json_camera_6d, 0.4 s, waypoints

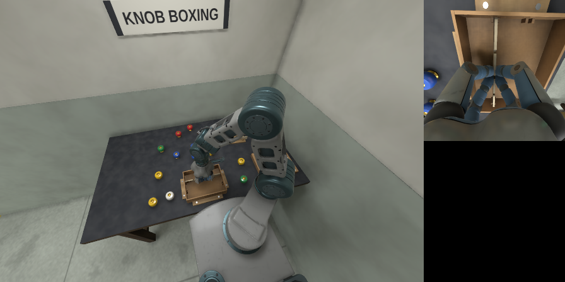R -45 194 756, -1 64 77, -50 67 -56, 5, tips 0 -12 157, 13 0 157, 0 12 158, -12 0 156. Base. Camera 741, 0 -64 -77
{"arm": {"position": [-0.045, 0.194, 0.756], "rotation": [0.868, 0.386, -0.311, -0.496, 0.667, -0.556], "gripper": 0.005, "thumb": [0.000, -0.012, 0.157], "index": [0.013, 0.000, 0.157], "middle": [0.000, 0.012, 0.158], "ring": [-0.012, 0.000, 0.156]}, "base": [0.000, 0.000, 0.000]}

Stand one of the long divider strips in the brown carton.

{"arm": {"position": [-0.046, 0.197, 0.760], "rotation": [0.866, 0.389, -0.314, -0.499, 0.665, -0.555], "gripper": 0.000, "thumb": [0.000, -0.003, 0.153], "index": [-0.001, -0.001, 0.150], "middle": [0.002, -0.002, 0.149], "ring": [0.000, -0.001, 0.149]}, "base": [0.000, 0.000, 0.000]}
